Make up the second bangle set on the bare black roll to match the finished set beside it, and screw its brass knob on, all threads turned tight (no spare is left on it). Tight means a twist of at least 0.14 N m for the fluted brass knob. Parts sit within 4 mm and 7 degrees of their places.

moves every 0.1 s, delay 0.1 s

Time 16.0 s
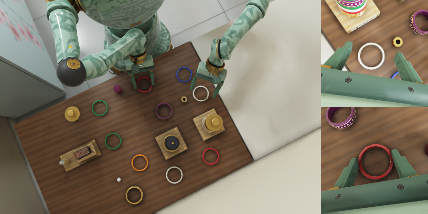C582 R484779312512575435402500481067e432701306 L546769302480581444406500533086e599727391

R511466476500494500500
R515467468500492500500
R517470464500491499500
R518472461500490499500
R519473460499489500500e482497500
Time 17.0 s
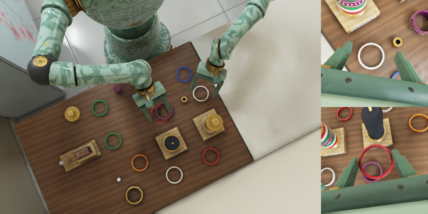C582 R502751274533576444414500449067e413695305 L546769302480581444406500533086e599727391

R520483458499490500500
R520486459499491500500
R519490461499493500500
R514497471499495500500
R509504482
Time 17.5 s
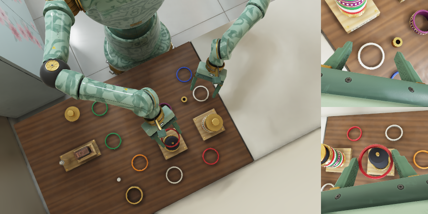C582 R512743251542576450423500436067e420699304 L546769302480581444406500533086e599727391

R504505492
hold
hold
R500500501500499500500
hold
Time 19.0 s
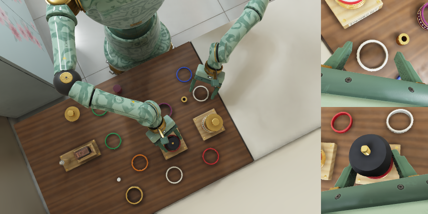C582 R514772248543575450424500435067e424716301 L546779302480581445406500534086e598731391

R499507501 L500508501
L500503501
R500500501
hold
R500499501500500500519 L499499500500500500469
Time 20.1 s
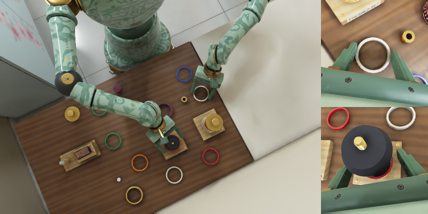C582 R514775248543575450424500434086e424718301 L546782302480581445406500533068e598733391

R476484520501502501500 L495472496
R466483525502503502500 L488465486500498500500
R457486525503505502500 L481464474500497500500
R452490524504506502500 L477465465500496499500e479479460
R451493523505507503500 L474468460499496499500e473479457
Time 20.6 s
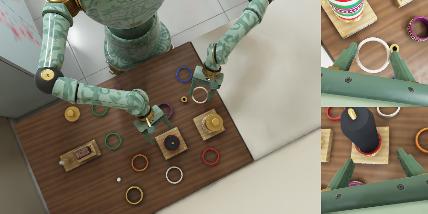C582 R500767259540577450421500438086e409709302 L541768296482581445405499530068e595727384

R450495523505507503500 L474470458499496500500
R449496522505508503500 L474472457499496500500
R449498522506508503500 L474474456499495500500
R449499522506508503500e461493517 L474476456499495500500
R448500521505508504500 L474478455499496500500
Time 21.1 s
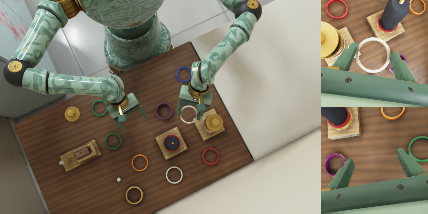C582 R473764271530582452414502449086e386705307 L528752273487582444403500523068e577717362

R448501521505507504500 L473480455499496500500
R449504521505507503500 L475485457499497500500
R451506520504507502500 L480495467499498500500
R454508519504505503500 L488502478
R467511514503503502500 L495503489498499499500
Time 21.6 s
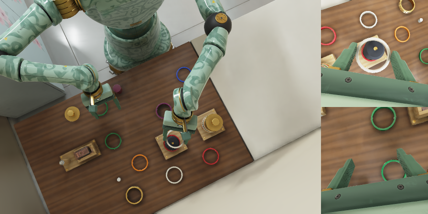C582 R446766282520587455408501461086e365707320 L514744251489582443402499517068e549711347

R480512508502502501500
R491508504
R497503502
hold
hold
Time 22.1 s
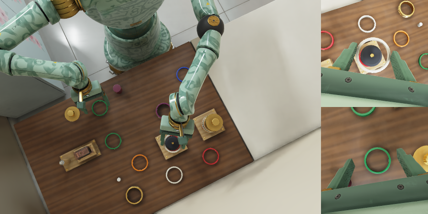C582 R436770286517589457407501464086e357711326 L513745248491581442401500516068e545712346

L500510500
L500521500
L500531500
R500501500 L500536501
R500511501 L500539501
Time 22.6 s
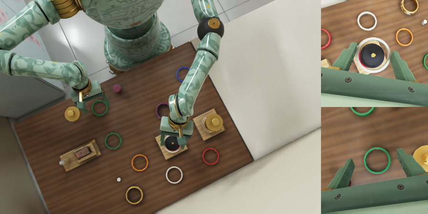C582 R436770286517589457407501464086e357711326 L513753247491581442401500516068e546716346

R500521502 L501537501
R500525502500500501500 L500530501
R500523502 L500521501
R500516501e504502496 L500512501
R500508501 L500506501500499500500
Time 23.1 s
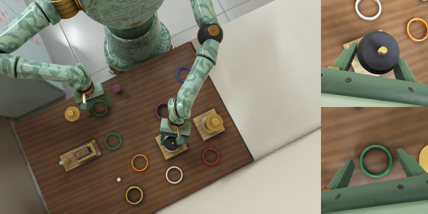C582 R436780287516589457407500464086e358714324 L513771248490581442401500517068e547726346

R500502500
hold
hold
R500499501500500500469 L500500500500500500518
hold
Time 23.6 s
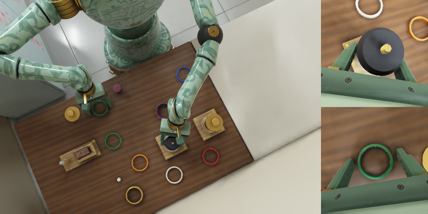C582 R436783287516589457407500464085e359714323 L513772248491581442401500516068e547727346

hold
hold
R500498501 L500498502
R501490500 L501493508
R505480498 L502487517
R516472493500498500500 L502481531502501500500
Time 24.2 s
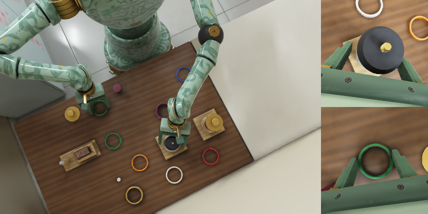C582 R436781286516589457407500464067e359714324 L513772249491581442401500516086e549727346

R527468487500497500500 L502481543504501500500
R536469483500496500500 L500483550505500500500
R540472481499495500500 L497488553507500499500
R542475481499494500500e536480481 L495491554508500499500
R543477480500494499500e537482483 L494492555508500499500
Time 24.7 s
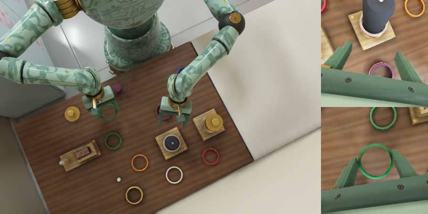C582 R451766279519589458409500459067e371705315 L513763271492584447401500516086e567719354

R544478479500493499500e538486485 L494493556508501499500
R544480479499493500500 L493496556508501499500
R544480479499493500500 L493496553507500499500
R544480479499493499500 L493497550506500499500
R544482478499494499500 L495497540504500499500
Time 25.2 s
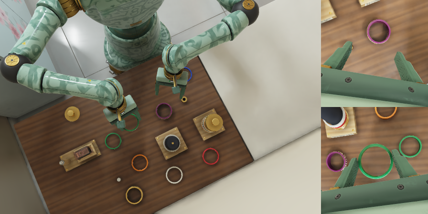C582 R475754267523589461415500448067e393697308 L510760300493590458401500516086e576712361

R545483478499494500500 L496498527503500500500
R545484478499494500500 L498499514
R545485478499495499500 L499499505
R544489478499495499500
R541492479499496500500
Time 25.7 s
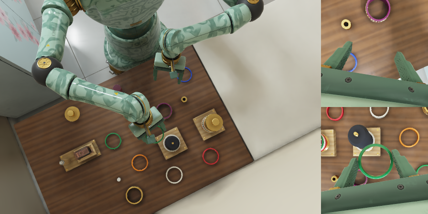C582 R499746255528589464421500439067e418697305 L509759313493592461401500516086e578710364

R531499484499497500500
R519504489
R507504494
R501501498
hold
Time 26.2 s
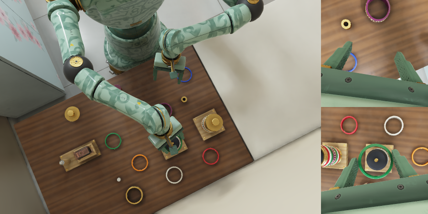C582 R514745248530589466424500435067e437701307 L509759313493592461401500516086e578710364

hold
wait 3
R499500500
hold
hold
hold
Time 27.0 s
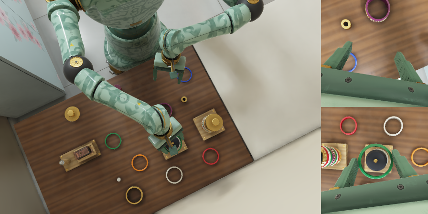C582 R514746248530589465424500435067e437701307 L509759313493592461401500516086e578710364

R500508501
R500519501
R500529501
R500534501
R500536501
